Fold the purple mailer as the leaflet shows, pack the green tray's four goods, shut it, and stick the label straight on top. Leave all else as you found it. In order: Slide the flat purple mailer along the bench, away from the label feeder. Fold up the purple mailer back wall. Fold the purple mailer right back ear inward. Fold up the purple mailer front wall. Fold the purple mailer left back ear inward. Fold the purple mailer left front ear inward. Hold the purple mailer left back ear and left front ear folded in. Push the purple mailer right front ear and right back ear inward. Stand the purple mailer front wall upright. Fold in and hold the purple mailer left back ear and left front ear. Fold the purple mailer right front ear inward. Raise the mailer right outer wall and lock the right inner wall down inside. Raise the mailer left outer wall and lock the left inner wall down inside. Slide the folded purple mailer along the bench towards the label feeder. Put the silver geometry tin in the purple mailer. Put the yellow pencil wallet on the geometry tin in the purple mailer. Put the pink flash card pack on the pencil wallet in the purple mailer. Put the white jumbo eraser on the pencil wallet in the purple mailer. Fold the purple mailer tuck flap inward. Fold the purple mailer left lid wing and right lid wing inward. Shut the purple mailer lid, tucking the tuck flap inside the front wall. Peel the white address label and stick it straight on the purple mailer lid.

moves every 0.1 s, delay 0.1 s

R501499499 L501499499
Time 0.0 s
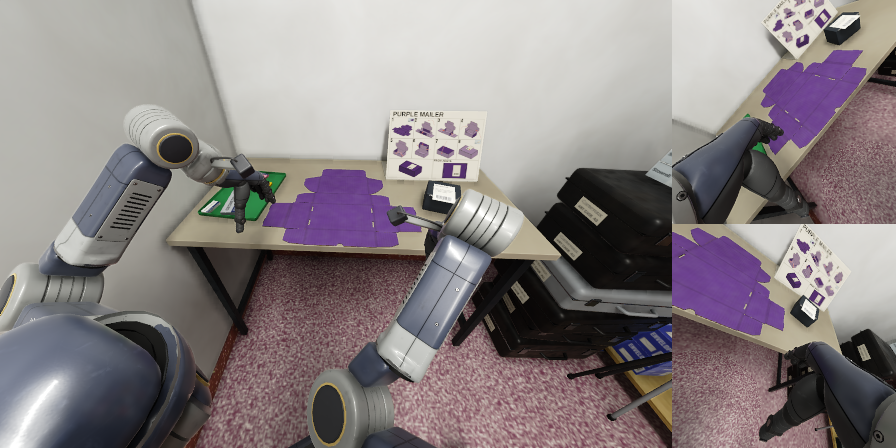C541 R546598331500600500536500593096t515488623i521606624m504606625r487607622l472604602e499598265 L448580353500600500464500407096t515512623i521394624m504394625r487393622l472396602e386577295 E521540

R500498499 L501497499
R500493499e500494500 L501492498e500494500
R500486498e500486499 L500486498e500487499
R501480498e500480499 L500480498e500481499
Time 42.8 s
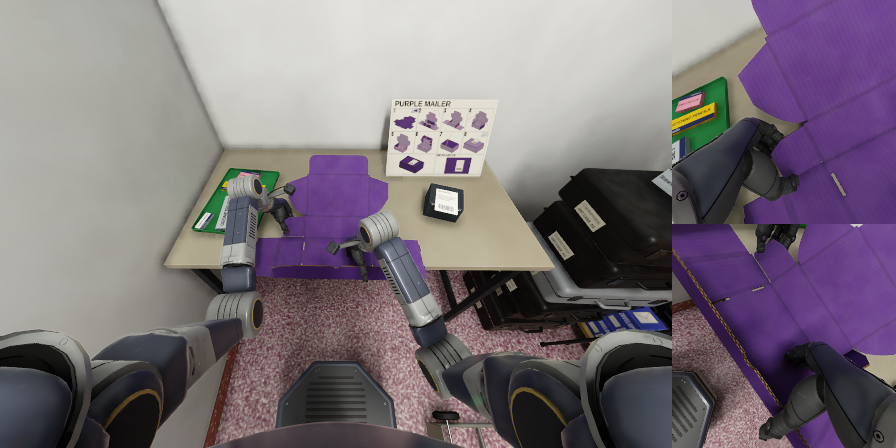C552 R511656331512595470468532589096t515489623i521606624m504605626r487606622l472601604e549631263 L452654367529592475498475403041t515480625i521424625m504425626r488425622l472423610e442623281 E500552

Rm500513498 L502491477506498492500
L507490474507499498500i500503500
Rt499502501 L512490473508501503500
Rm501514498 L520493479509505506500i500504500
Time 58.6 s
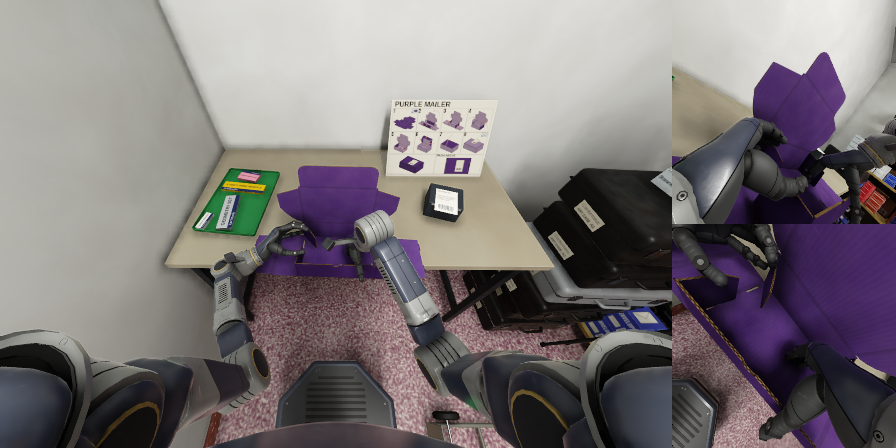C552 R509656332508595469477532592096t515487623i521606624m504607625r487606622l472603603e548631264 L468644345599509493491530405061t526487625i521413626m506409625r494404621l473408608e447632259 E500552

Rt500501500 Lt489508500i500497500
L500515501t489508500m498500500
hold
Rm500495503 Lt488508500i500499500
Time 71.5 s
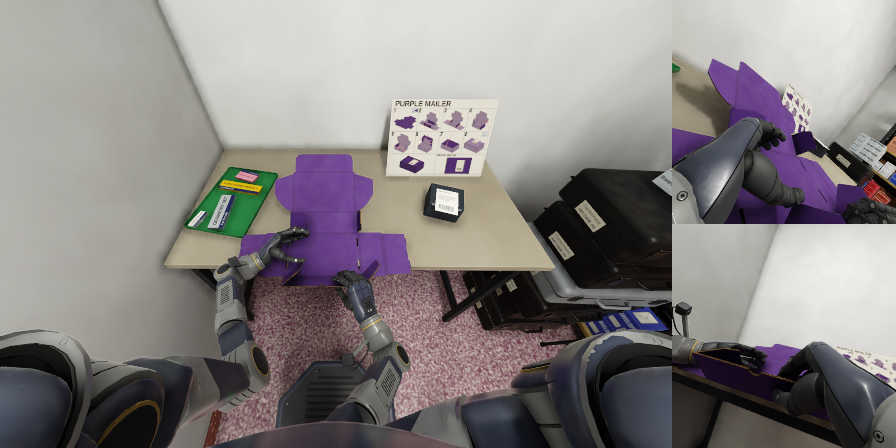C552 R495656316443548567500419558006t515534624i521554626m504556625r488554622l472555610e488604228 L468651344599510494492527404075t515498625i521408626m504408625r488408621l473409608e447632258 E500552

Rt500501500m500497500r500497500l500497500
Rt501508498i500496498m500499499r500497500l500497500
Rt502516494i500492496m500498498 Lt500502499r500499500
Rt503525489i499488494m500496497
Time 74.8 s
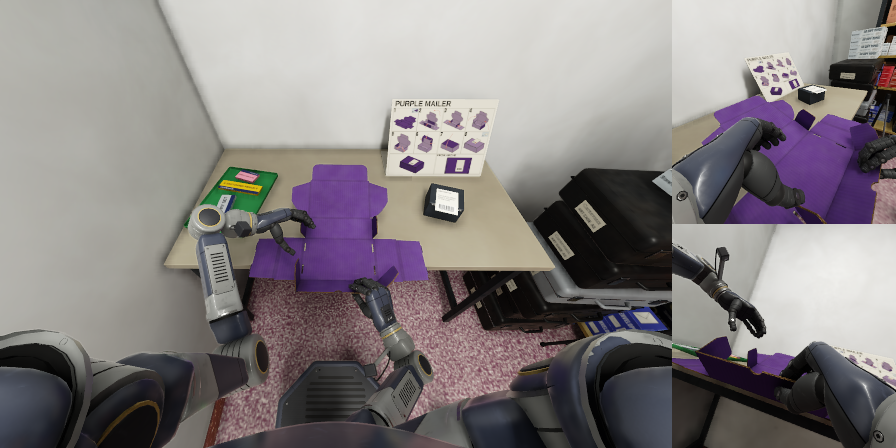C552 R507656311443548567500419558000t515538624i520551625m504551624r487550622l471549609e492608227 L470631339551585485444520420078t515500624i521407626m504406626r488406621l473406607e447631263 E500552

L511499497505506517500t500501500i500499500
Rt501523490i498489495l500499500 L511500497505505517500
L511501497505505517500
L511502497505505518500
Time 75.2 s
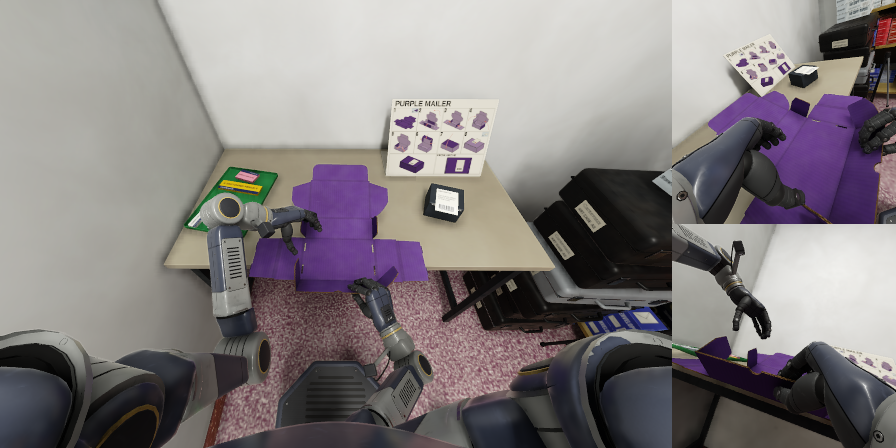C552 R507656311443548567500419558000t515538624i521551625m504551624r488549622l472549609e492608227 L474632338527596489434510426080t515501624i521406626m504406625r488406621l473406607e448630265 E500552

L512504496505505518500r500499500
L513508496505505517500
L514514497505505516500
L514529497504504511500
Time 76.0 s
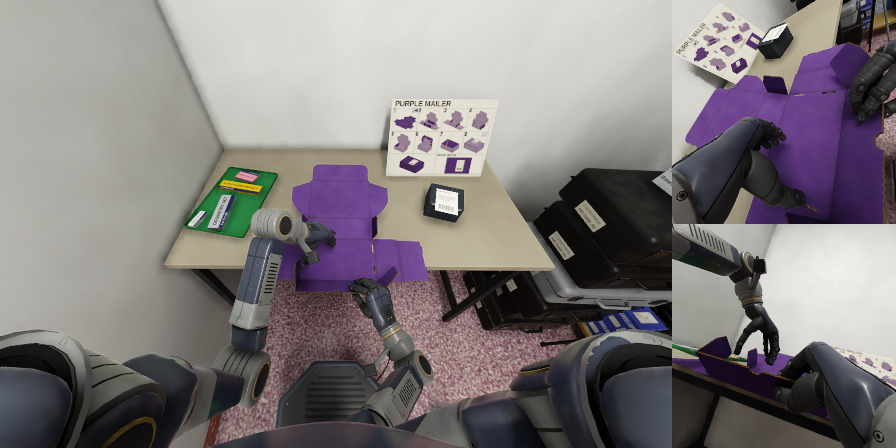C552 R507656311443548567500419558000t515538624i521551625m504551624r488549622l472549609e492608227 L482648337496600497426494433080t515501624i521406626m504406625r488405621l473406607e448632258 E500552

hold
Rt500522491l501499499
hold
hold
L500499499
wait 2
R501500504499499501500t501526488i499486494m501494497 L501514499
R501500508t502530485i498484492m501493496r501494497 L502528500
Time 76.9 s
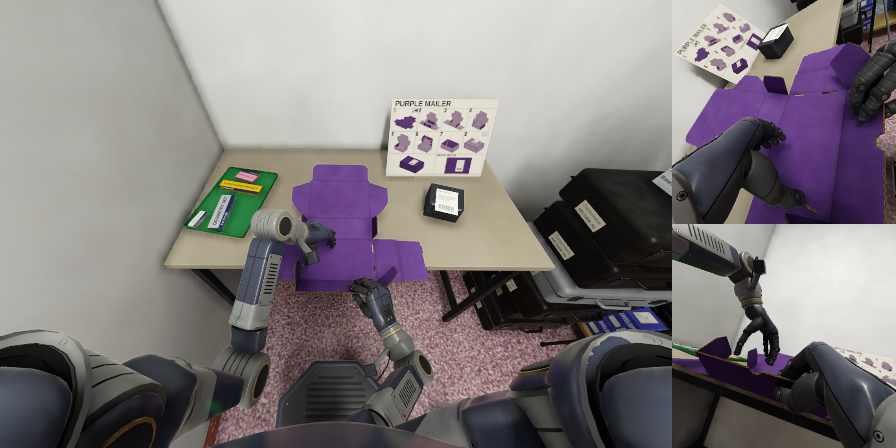C552 R507656312443548566500419559000t515538624i523551625m504551624r488549622l472549609e492608227 L482650337496600497426495433080t515501624i521406626m504406625r488405621l473406607e447632257 E500552

R501500506500499500500 L502528500
Rt501531484i495486493 L501519499
L499513498
Rt501524490i496488495m500495498r501496498 L498510497
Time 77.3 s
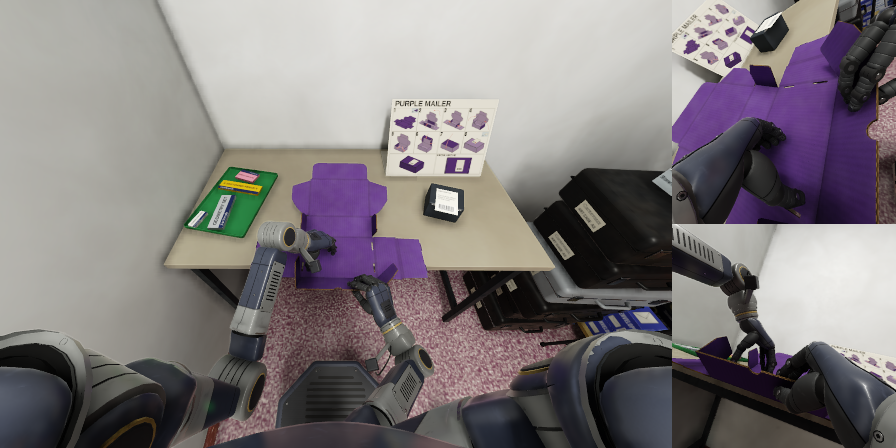C552 R507656314442548566499419559000t516539624i524551625m504550624r487549622l473549609e493609227 L482660337496600497426495433080t515501624i521406626m504406625r488405621l473406607e446633253 E500552

R501499501498499498500t500508497i498496498m500498499r500498499 L496510495
R503497502497498496500t500499500i501500500m500501500r500501500l500501500 L495513494
R503496503496498495500t500498500i501502500m500502500r500502500l500502500 L496513495i500501500m500501501
R504495503496498494500t499500500i501500500m500500499r500501500l500501500
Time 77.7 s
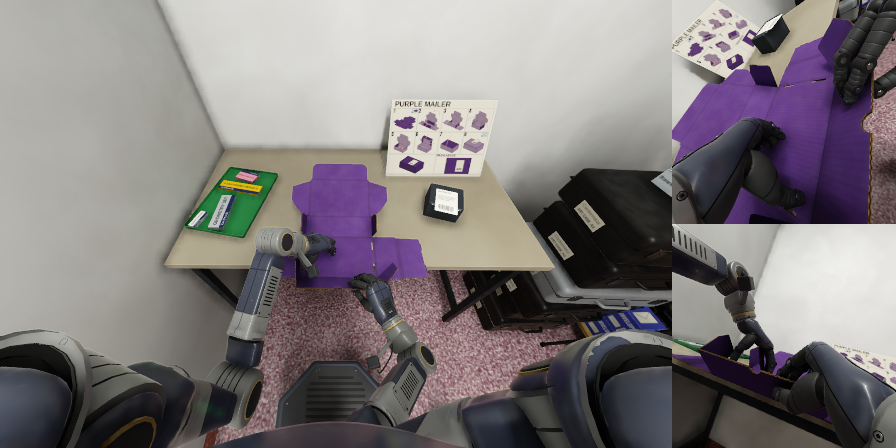C552 R507655315443554562494422562001t517536624i525553626m504551624r487550622l473550609e493609227 L481661337498600500426499433082t515501624i521403625m504403624r488405621l473406607e445633251 E500552

R503495503496498494500t499500500i500501500m500501500r500502500l500502500 L497512496i500503500m500503502
R503496503496498494500t499497499i501503499m500504500r500504500l499504500e497497500 Li500504500
R502496504496498494500t499487500i499514500m500513501r500515500l499516501e498498500 Lm500504502
R502496504496498494500t498495500i499506500m500506501r500508500l499508500 Lm500504503
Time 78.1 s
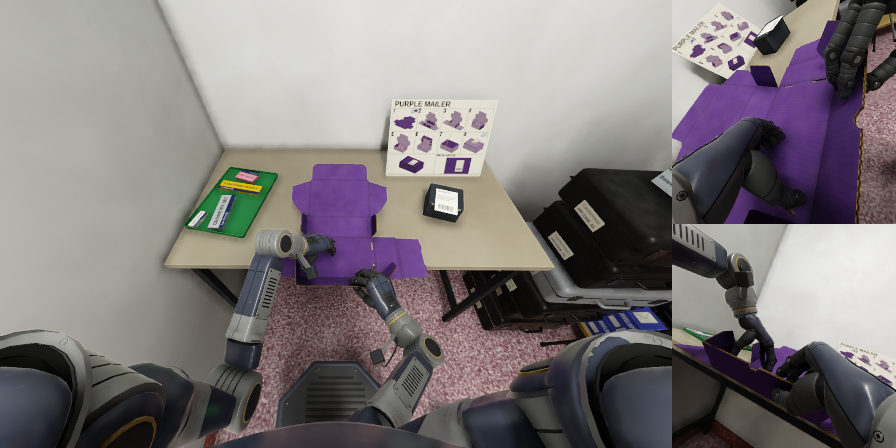C552 R509654316447563557485427566012t516531624i525558625m504557624r487556622l472557609e493609226 L481661337499600501426500433082t515501624i521404625m504403624r488405621l473406607e445634250 E500552

R501496503496498494500t499491500i498510500m500511501r500511500l500512500 Li499504501m500505503
R501496503496498494500t500498500i497504500m500506501l501508500
R501497503496498495500t500490500i498512500m500513501r500513500l499512501 Lm500505503
R501497504496498495500t500499500i498504500m500504500r500504500l500505500 Lm500506502
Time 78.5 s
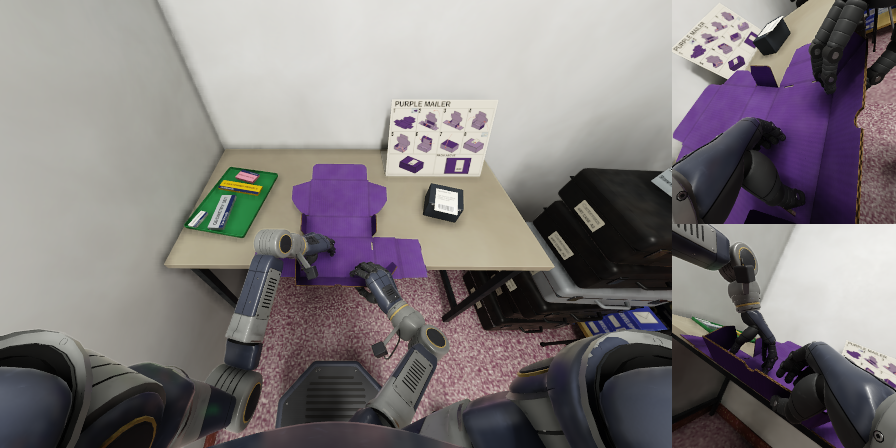C552 R509652317451570551476433570031t515523624i522568626m504569625r487569622l472570609e493609225 L481661337499600501426500433081t515501624i521407626m504404625r488405621l473406607e445634250 E500552

R501497504496498494500t500493500i499510500m500509500r500509500l500510500
R500497504497498494500t500499500i499503500m500503500r500503500l501504500 Lm500506502
R500498504496498494500t500492500i500509500m500509500r500509500l500509500 Li500501500m500507502
R501498504496498494500t500497500i500502500m500503500r500503500l500502500
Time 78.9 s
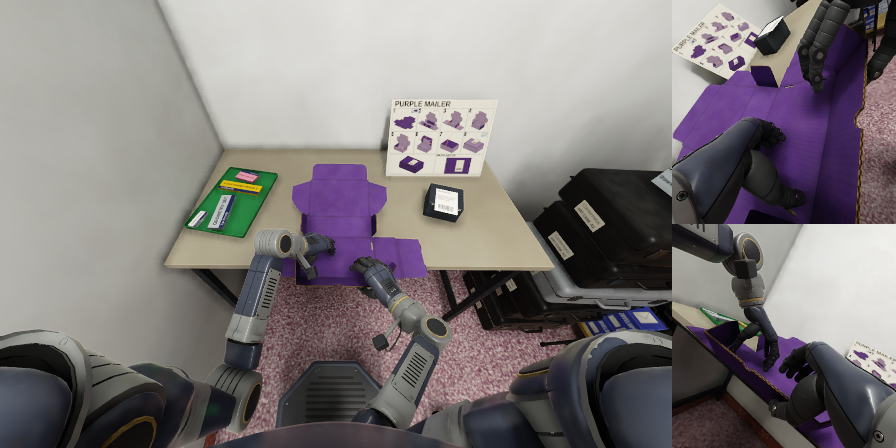C552 R510652319456577546468439573044t515518624i521577626m504576625r487577622l472579610e494609224 L481661337499600501426500433080t515501624i521407626m504404625r488405621l473406607e445634250 E500552

R501498503496498494500t500492500i500508500m500508500r500508500l501506500
R500498503496498494500t500497500i500502500m500502500r500503500l500503500 Li501500500m500508503
R499498504496498494500t500492500i500507500m500507500r500507500l500505500
R500498504496498494500t500496500i500503500m500503500r500503500 Li500499500
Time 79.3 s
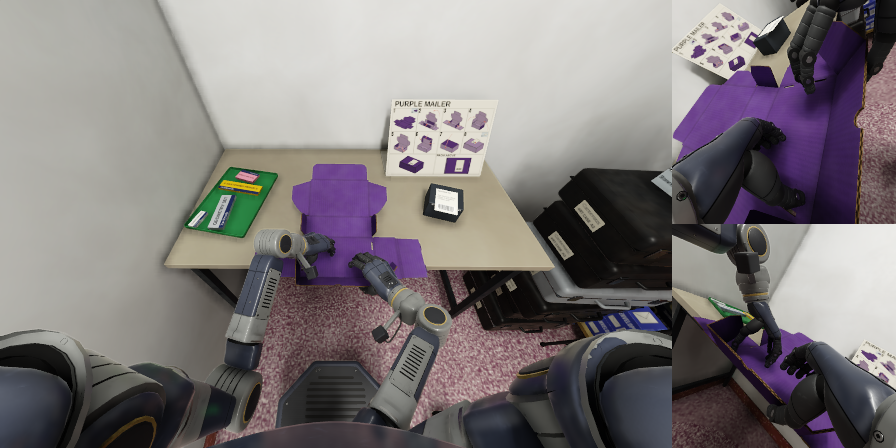C552 R510651320462584539461447575058t515510624i521583626m504583625r487584622l473585610e496611224 L481661337499600501426500433080t515501624i521407626m504404625r488405621l473406607e445634250 E500552

R500498504496498495500t500491500i500507500m500507500r500507500l500507498e501502503 Lm499508502
R500499504496498494500t500494500i500504500m500504500r500503500l500504499e501502504 L497513496
R500499504496498494500t500490500i500507500m500507500r500507500l500507498 Lm499509502
R500499504496498494500t500492499l500504499
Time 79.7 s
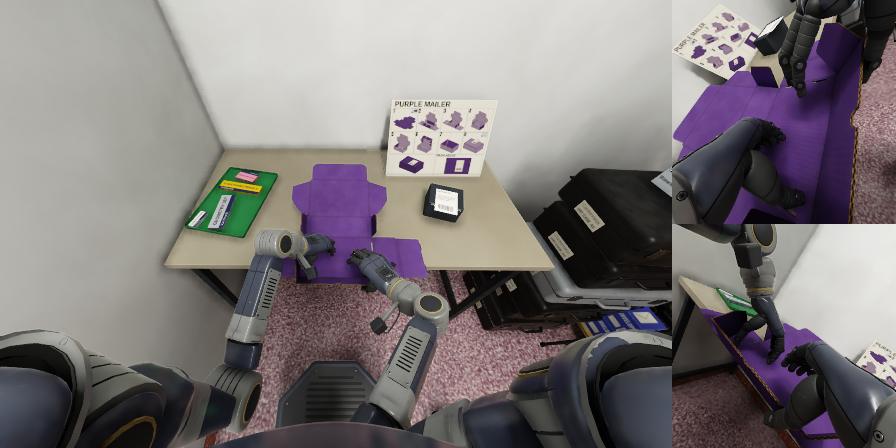C552 R510651321469589533454456577075t516501625i521590626m504590625r487590622l472593608e497612225 L481661337499600501426500433080t515501624i521406626m504405625r488405621l473406607e445634250 E500552

R500500504497498494500t499491499i500506500m500506500r500506500l500505498
R499500504497498494500t499492499i500506500m500506500r500506500l500505498
R499500504496498494500t499494499i500505500m500505500r500505500l500504498 Lm500509501
R499500504496498495500t499495499i500505500m500505500r500505500l500504498
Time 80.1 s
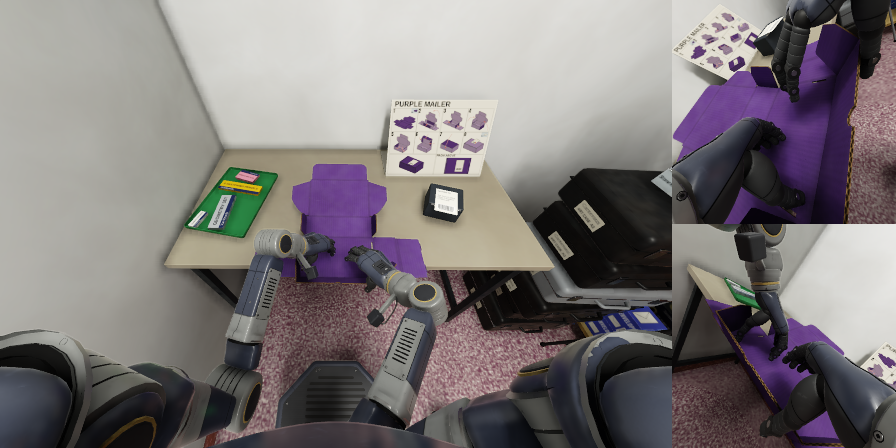C552 R510651322476593527448464578094t516489623i521598626m504598626r487598622l473598606e498614226 L481661337499600501426500433080t515501624i521406626m504405625r488405621l473406607e445634250 E500552

R499501503496498495500i500504500m500505500r500504500
R499501503496498494500t498497499i500504499m500505500r500505500l499505498
R499501504496498494500t498498499i500503499m500504500r500505500
R499501505495498494500i500504499m500504500r500504500l499504498 Li500499500m500510502
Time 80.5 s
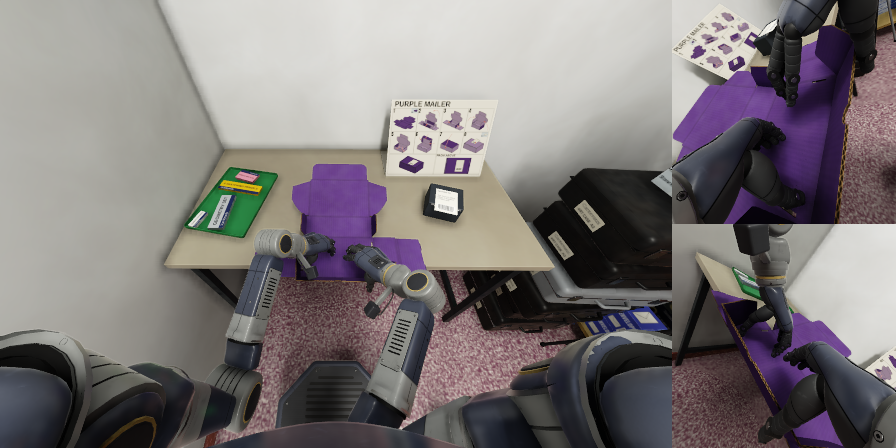C552 R510652323484596521443474578096t516485622i521602625m504604626r487604622l472601604e500616228 L481661337499600501426500433080t515501624i521406626m504405625r488405621l473406607e445634250 E500552

R500502509492500493500e501505516
R501502513489503491500t498500500
R502503512489503492500t498502500
R502503509491503494500
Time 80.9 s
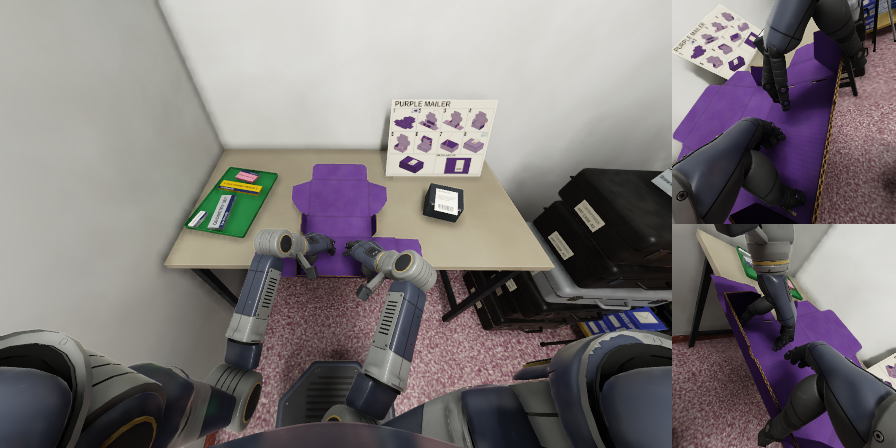C552 R511652327496600507443492582096t515484621i521605624m504606626r487607622l471605602e500618236 L481661337499600501426500433081t515501624i521405626m504405625r488405621l473406607e445634250 E500552

R502504508492502495500t499504501
R502503507492502495500t498504501 Lm499511502
R501502505495501497500t498504501
Rt498505501
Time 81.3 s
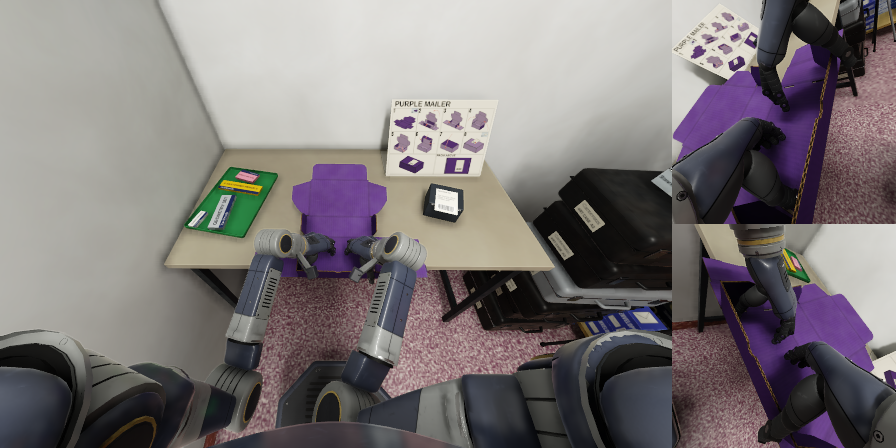C552 R512653329503600496446505584096t516487622i521605624m504606626r487607622l471605602e499617243 L481661337499600501426500433081t515501624i521405626m504405625r488405621l473406607e445634250 E500552

R500501500500500500500t498505501
hold
R500501501
R500501501 Lm500511502
hold
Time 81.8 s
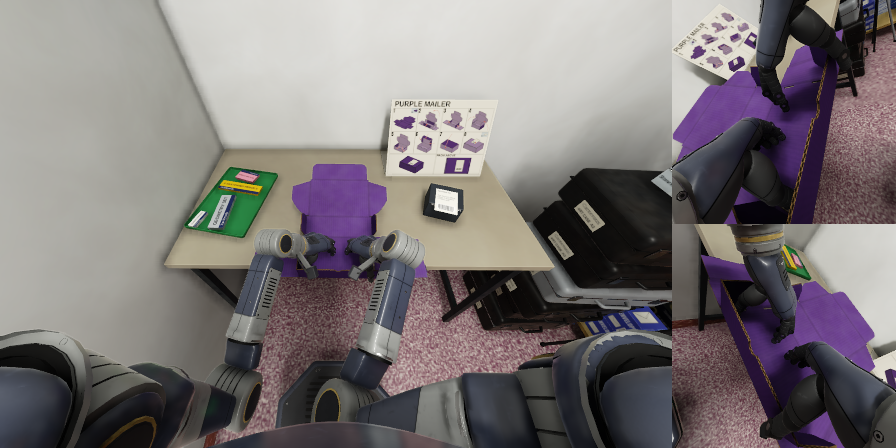C552 R512653330503600496446505584096t515490623i521605624m504606626r487607622l471605602e499617243 L481661337499600501426500433081t515501624i521405626m504405625r488405621l473406607e445634250 E500552

Re513510497
Re527520495
Re534523495
Re535521497 Lm500512502
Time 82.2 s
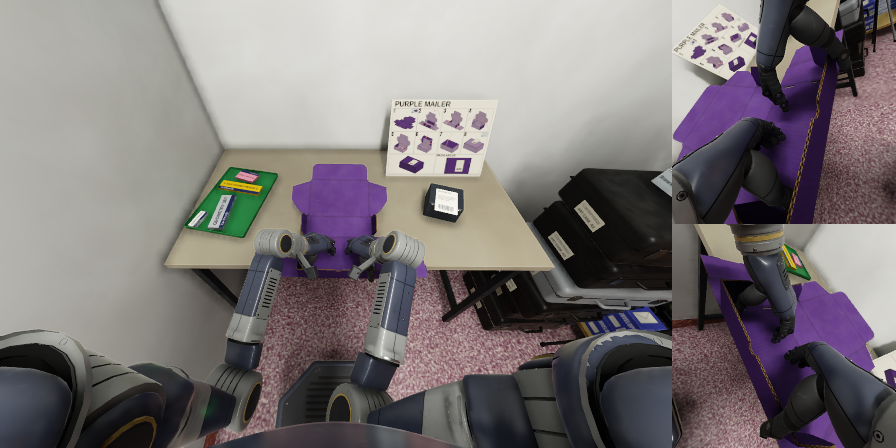C552 R512653330503600496447505584096t515491623i521605624m504606626r487607622l471605602e508623242 L481661337499600501426500433081t515501624i521405626m504405625r488405621l473406607e445634250 E500552

Re536518498
Re535516500 Lm500512501
Re534513501
Re527509501
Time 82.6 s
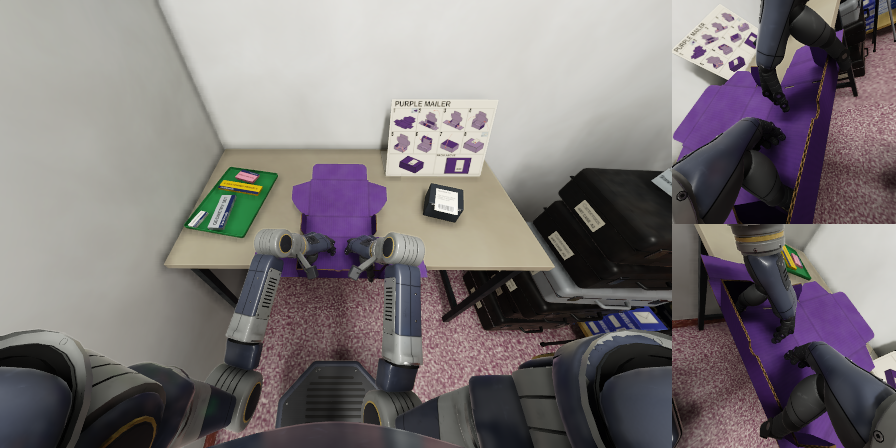C552 R512653330503600496446505584096t515491623i521605624m504606626r487607622l471605602e522630241 L481660337499600501426500433080t515501624i521405626m504405625r488405621l473406607e445634250 E500552

hold
hold
hold
hold
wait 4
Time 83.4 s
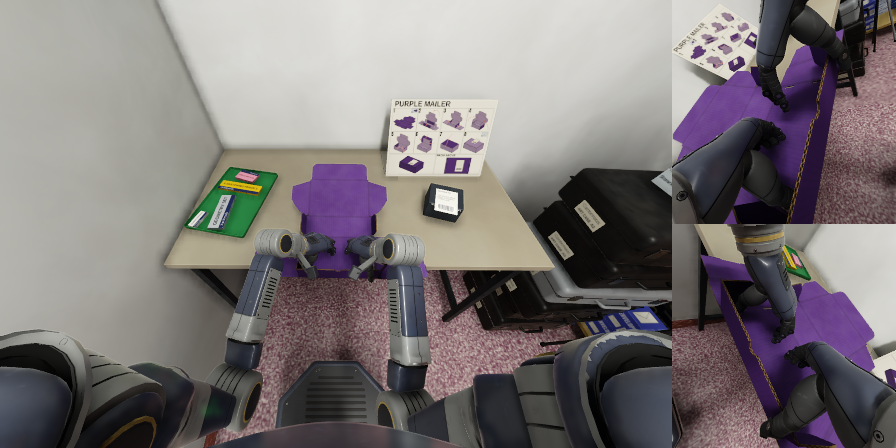C552 R512653329503600496446505584096t516492623i521605624m504606626r487607622l471605602e525631241 L481661337499600501426500433080t515501624i521405626m504406625r488405621l473406607e445634250 E500552

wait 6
Rt499502500
hold
hold
hold
hold
Lm499511502
hold
hold
hold
hold
R500502499t498502501 Lm500511501
R501503498501500500500e518505495
R502504497503500501500e530507493
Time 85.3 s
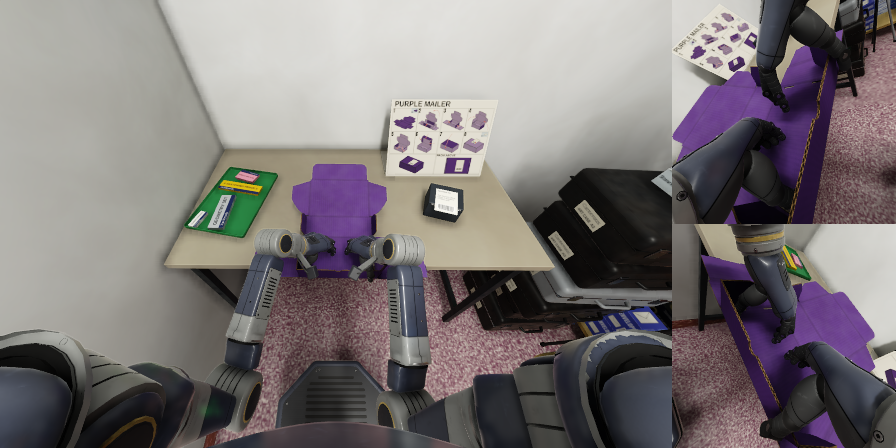C552 R512654329503600496446505584096t516491623i521605624m504606626r487607622l471605602e529632241 L481661337499600501426500433080t515501624i521405626m504405625r488405621l473406607e445634250 E500552

R501504496503500501500e538507492
R501503496504500502500e543505493
R500501496504500503500t499501500e548502496
R498498497504499503500e549500501 Lm500511502
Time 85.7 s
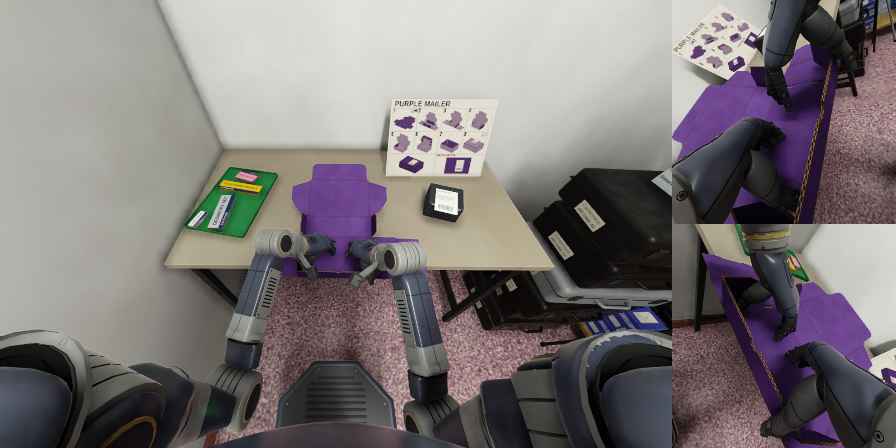C552 R512655328502600501447500585096t515492624i521605624m504606626r487607622l471605602e546634238 L481661337499600501426500433080t515501624i521405626m504406625r488405621l473406607e445634250 E500552

R498496497503498503500e545497504
R497495498503498504500e538495506
R496495498502499503500e529495506
R497496498501499502500e518496505
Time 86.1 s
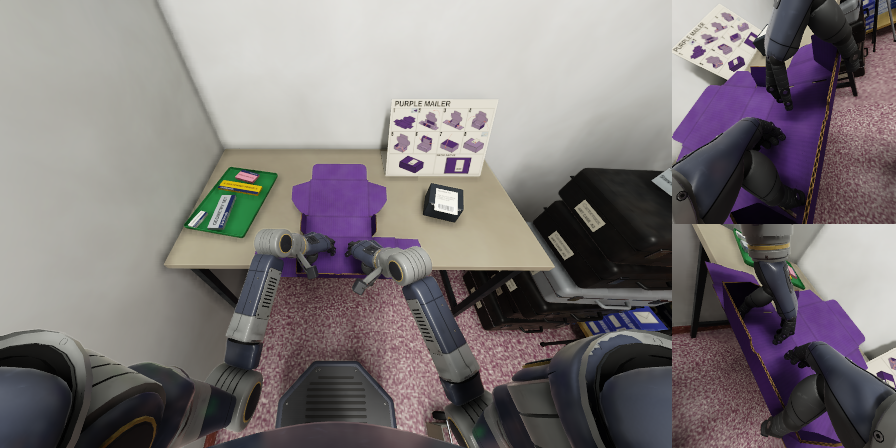C552 R511653327497600506445494584096t515492623i521605624m504606626r487607622l471605602e562632240 L481660337499600501426500433080t515501624i521405626m504406625r488405621l473406607e444634250 E500552

Re507498502
Rt501500500
R499500500
hold
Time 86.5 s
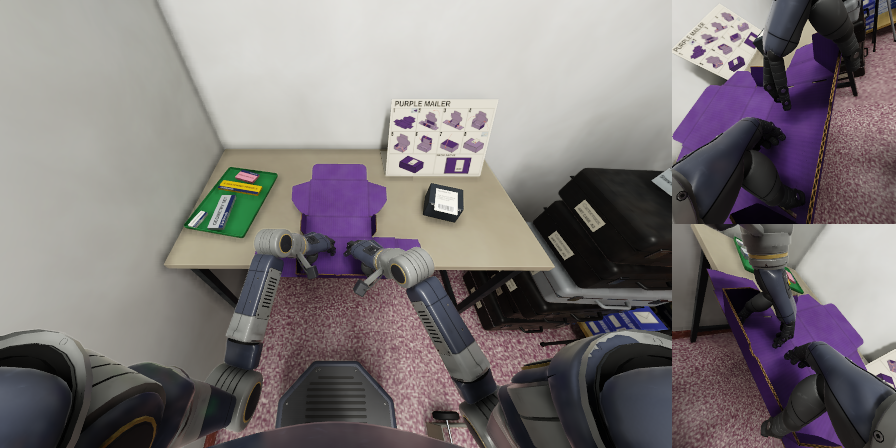C552 R511652326496600506445492583096t515492623i521605624m504606626r487607622l471605602e564632240 L481661337499600501426500433080t515501624i521405626m504406625r488405621l473406607e444634250 E500552

hold
hold
hold
R498500500
hold
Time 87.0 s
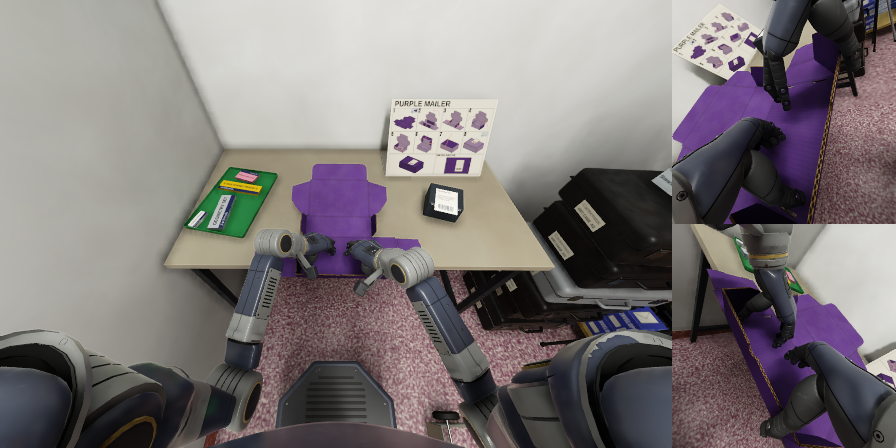C552 R511652326496600506445492583096t516491623i521605624m504606626r487607622l471605602e564632240 L481661337499600501426500433080t515501624i521405626m504406625r488405621l473406607e444634250 E500552

hold
R499500501e499500502
R500500504498501498500e491502508 Lm501510502
R501503504494501496500
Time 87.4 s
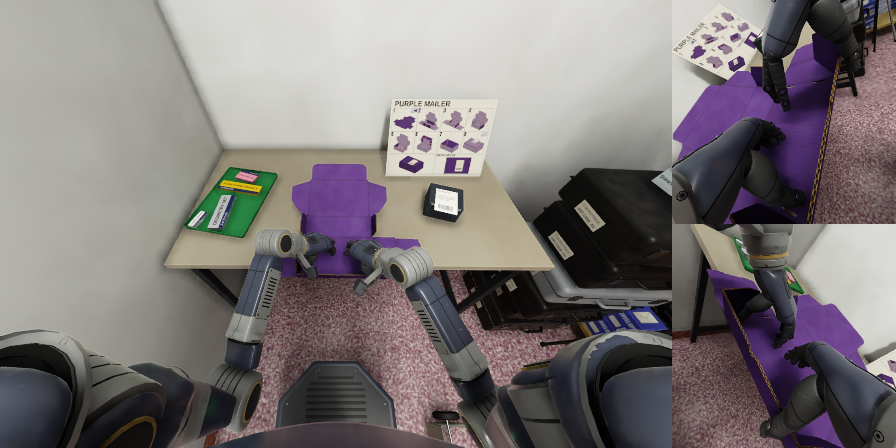C552 R511652327497600505445494584096t516491623i521605624m504606626r487607622l471605602e562632242 L481661337499600501426500433080t515501624i521405626m504406625r488405621l473406607e444634250 E500552

R501506503491501495500t499501500
R501505505491502494500
R502504509489503493500
R502505510487504492500 Lm500511501
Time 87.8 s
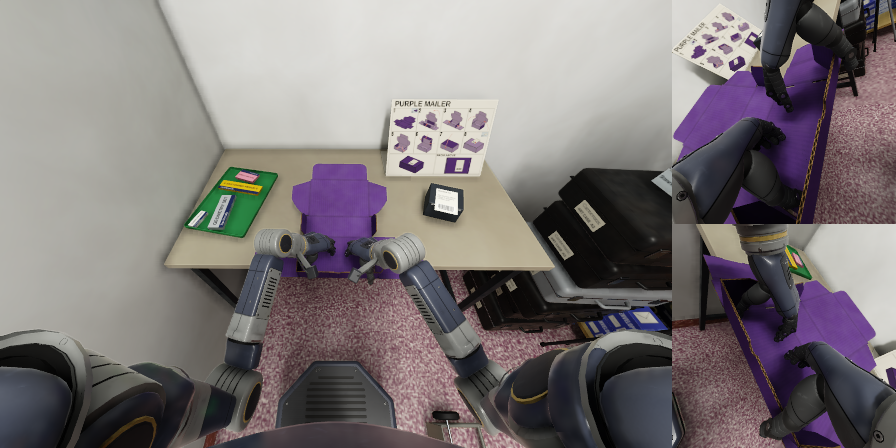C552 R512654329506599490448511585096t516491623i521605624m504606626r487607622l471605602e568630256 L481660337499600501426500432081t515501624i521405626m505405625r488405621l473406607e444634250 E500552

R501505509488503492500
R500506506490504494500
R498506503492508496500 Lm499510502
R497506501494509497500t499502500
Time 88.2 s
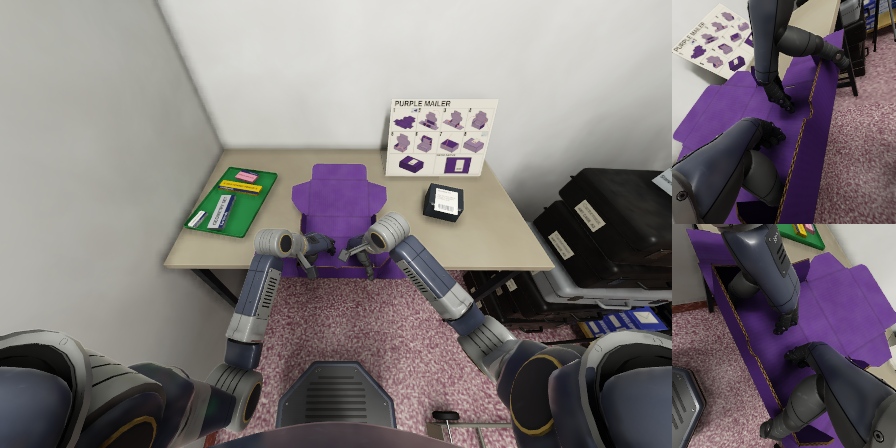C552 R512656331513596474457529585096t514490623i521605624m504606626r487607622l471605602e570624271 L481660337499600501426500433080t515501624i521405626m504406625r488405621l473406607e444633250 E500552

R497507500495506497500
R499508498495502498500
R500510497495500498500
R501511496495500497500t501501501
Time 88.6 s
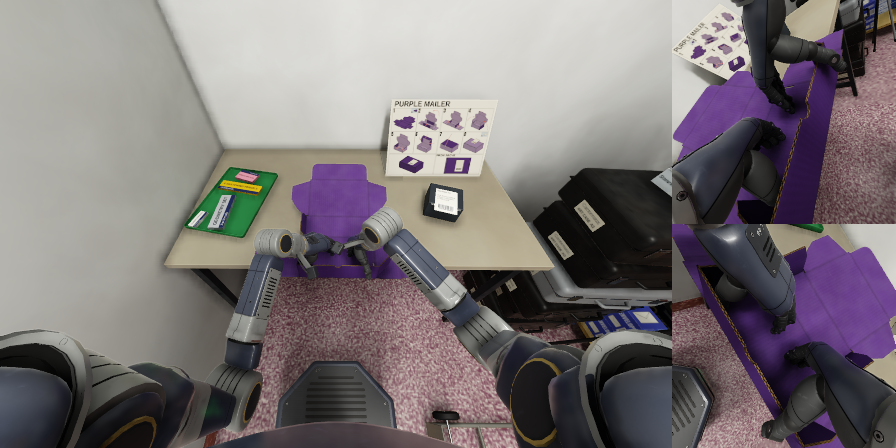C552 R512656331513594470462533586096t514491622i521605624m504605624r487607622l471605602e569623274 L481661337499600501426500433081t515501624i521405626m504405625r488405621l473406607e444634251 E500552

Rt502501501m500502501
R501511496495500498500
Lm501511501
Rt502502500m499502502
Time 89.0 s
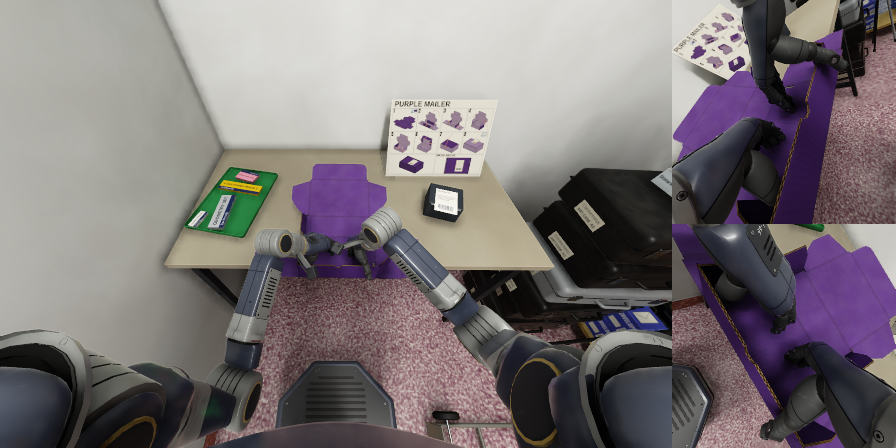C552 R512656331514594470462533586096t515490623i521605624m504606624r487607622l471605602e569623274 L481661337499600502426500433081t515501624i521405626m504405625r488405621l473406607e444634251 E500552

R500511496 Lm501510501r500501500
R499511496494503498500 L498506497t500497500i500501500m500503500
R497511495494508498500t502501501m499503502 L500497500t500491501i500504501r500502500l499500500
R497512495494509498500 L502479502t501484501i500508501m500506500
Rm499504502 L503458502t501477499i500512500m500507500r500502500l500501500
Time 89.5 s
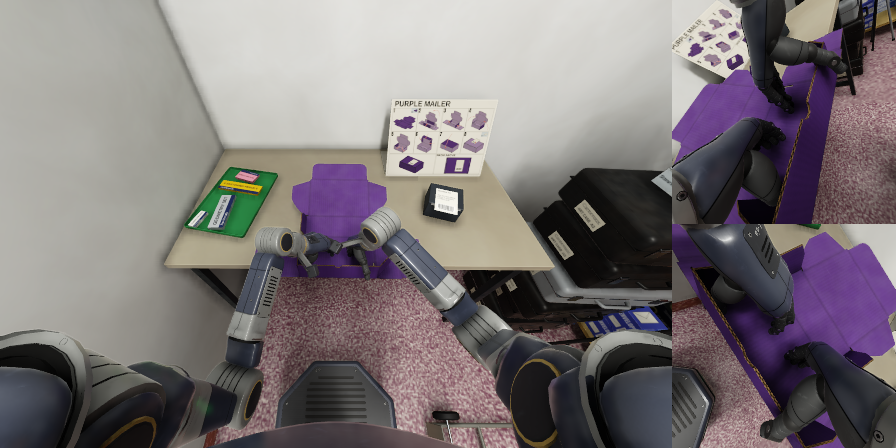C552 R511656331512594469468533589096t516489622i521605624m504604625r487607622l471605602e568624274 L481659337497600498426496433072t515495625i521408626m504407625r488407621l473407608e446633254 E500552

Rm499505502 L499449504499498501500t501487499i500508500e512493527
Rm499506502 L493453508498494501500t499510499i500498499m500502500r500504500l500501501e513492528
Rm499506501 L486466513498489501500t499518500i500492499m500497500r500501500l499497499
Rt501502500m499507501 L479481517498484501500t499511500i500499499m500501500r500505500l499498499
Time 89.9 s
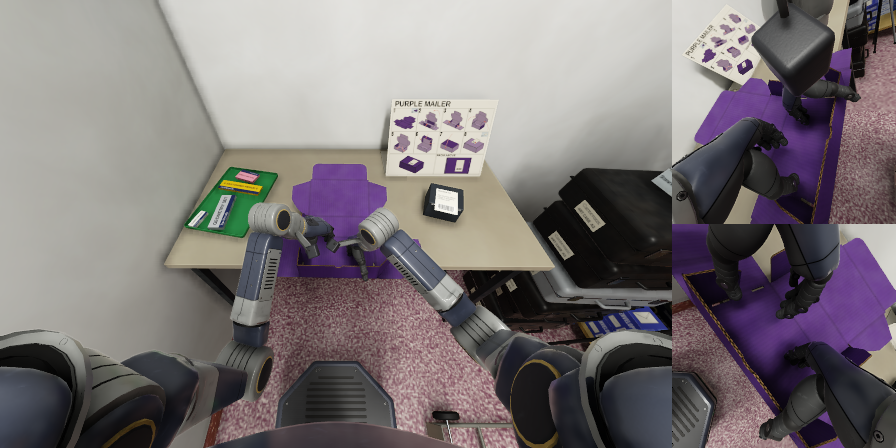C552 R511656331511595469470533590096t516490623i521605624m504604626r487607622l471605602e568624274 L480639339496600496431494428058t515487625i521414626m504412625r488410621l473410609e450630265 E500552

Rm499507500 L477491519498481501500t500506500i500498500m500498500r500499500
Rm499508500 L477494520498481501500t500502500i500499500m501500500r500500501
L479495520497482499500m500499500r500498500l500501501
Rm499509500 L482496519496483496500l501502501
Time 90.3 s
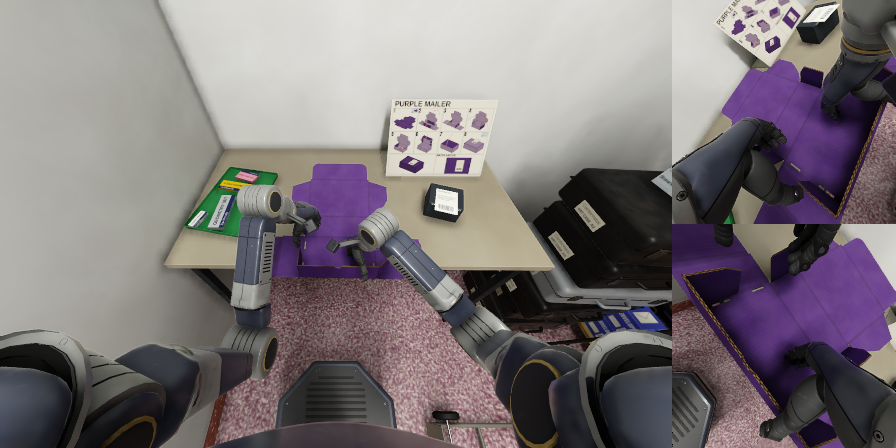C552 R511656331511595469470533590096t516491623i521605624m504604626r487607622l471605602e568624274 L470635347497600492453491412070t515496625i521411625m504411625r488410622l472408608e451628271 E500552

R501512495 L487498518494485493500l500501500
Rm499510500 L491499517493487490500l500499500
Rt500501501 L495500516492489487500
L497501514492490486500l500499500
